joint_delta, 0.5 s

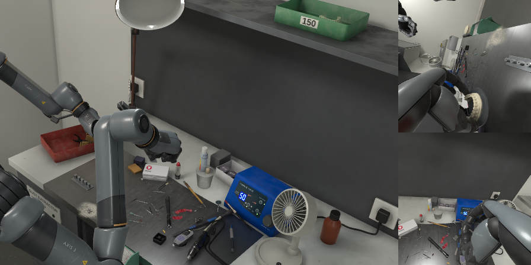R joints 21 35 2 137 31 -109 65, 522 -258 306, 20 35 -92, 88 -48 1, 0, tips 17 39 107, 24 50 108, 6 44 69, -13 41 62. L joints 99 56 -135 87 32 33 15, 648 118 114, 50 -21 -84, 26 96 -8, 33, tips 16 -9 124, 26 -73 125, 6 -45 63, -14 -42 57. Torso joints 672. Camera -270 -986 1044, 68 52 -52, 64 -77 7

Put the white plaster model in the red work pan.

Rt501502500i500499499m500500500r500500500 L370582595310252773537485t508465493i497536485m500500500r500499499
